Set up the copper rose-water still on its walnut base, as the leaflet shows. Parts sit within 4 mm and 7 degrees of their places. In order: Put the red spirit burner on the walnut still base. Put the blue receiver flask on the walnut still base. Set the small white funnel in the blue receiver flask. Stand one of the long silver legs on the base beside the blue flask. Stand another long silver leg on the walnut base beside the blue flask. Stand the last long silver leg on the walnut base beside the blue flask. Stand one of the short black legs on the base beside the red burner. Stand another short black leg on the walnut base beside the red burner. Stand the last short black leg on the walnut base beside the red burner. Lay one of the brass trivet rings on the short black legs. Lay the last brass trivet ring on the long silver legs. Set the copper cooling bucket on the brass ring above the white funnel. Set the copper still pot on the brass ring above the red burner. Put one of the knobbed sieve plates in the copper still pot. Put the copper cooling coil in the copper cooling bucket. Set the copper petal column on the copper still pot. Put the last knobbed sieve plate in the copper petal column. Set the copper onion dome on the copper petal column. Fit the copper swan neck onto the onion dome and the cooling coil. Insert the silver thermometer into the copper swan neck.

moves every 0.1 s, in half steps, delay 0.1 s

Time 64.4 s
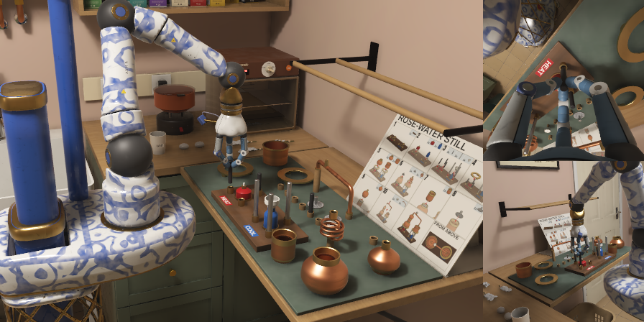C523 R498646597501600500580499560006t500489646i511506646m491505646e426545584

hold
hold
R501508502501500502500
R503518501503500503500
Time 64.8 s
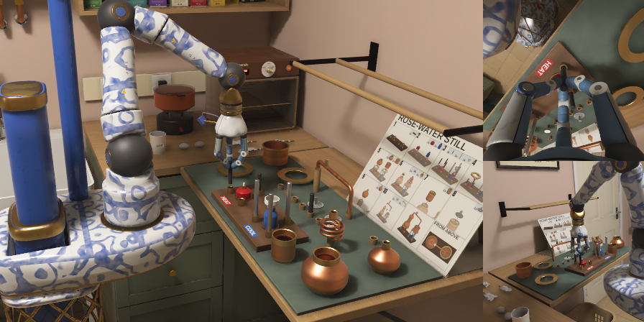C523 R498646597501600500580499560006t500489646i511506646m491505646e426545584

R502524499
R501526497
R500524500
R500518500
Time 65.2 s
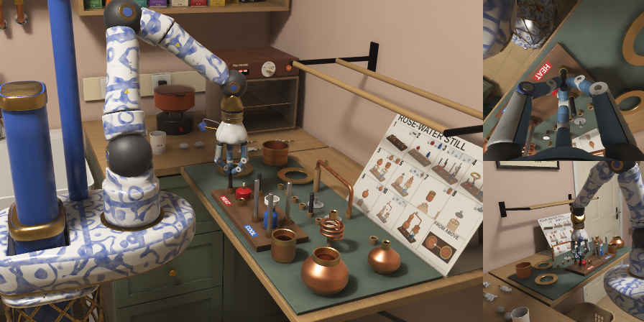C523 R498651596500600502580499560006t500489646i511506646m491505646e430545585

R500510500
hold
R500500500
hold
